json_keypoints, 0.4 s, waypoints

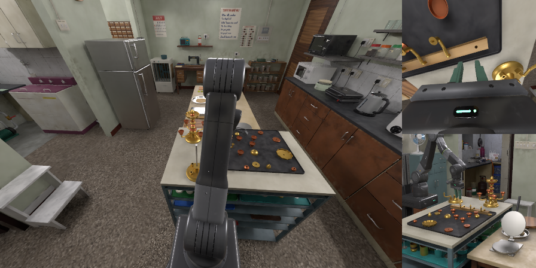R 544 -92 101, 2 12 -99, -98 19 1, 28. Base. Camera -82 6 679, 79 6 -61, 7 -100 0
{"arm": {"points": [541.4, -106.9, 219.8, 567.0, -96.8, 100.6, 520.3, -87.5, 100.9]}, "base": [0.0, 0.0, 0.000]}

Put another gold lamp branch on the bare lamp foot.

{"arm": {"points": [608.2, -142.5, 212.2, 631.3, -127.6, 93.0, 583.7, -127.8, 93.3]}, "base": [0.2, -0.1, 0.000]}
